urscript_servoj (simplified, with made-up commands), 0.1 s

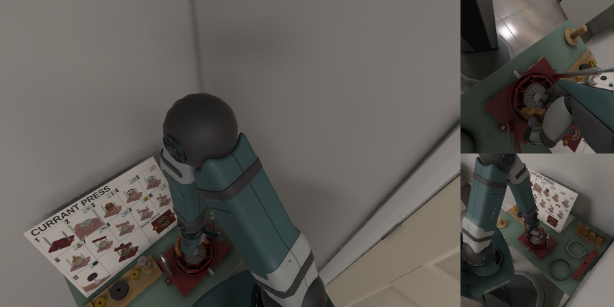R joints -27 30 143 -2 -91, 351 110 100, 40 -47 -79, -28 75 -59, 9, tips 18 27 107, 19 56 107, 6 44 67. Torso joints 702. Base. Camera 14 142 875, 64 -26 -72, -38 -93 0
servoj([-0.4722, 0.5231, 2.4887, -0.0373, -1.5803])
rq_move(232)
set_thumb([0.018, 0.027, 0.107])
set_index([0.019, 0.056, 0.107])
set_middle([0.006, 0.044, 0.067])
set_torso([0.702])
set_base([0.000, 0.000, 0.0000])

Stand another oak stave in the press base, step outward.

servoj([-0.4705, 0.5460, 2.4825, -0.0560, -1.6184])
rq_move(240)
set_thumb([0.017, 0.028, 0.106])
set_index([0.019, 0.054, 0.106])
set_base([0.000, 0.000, 0.0005])
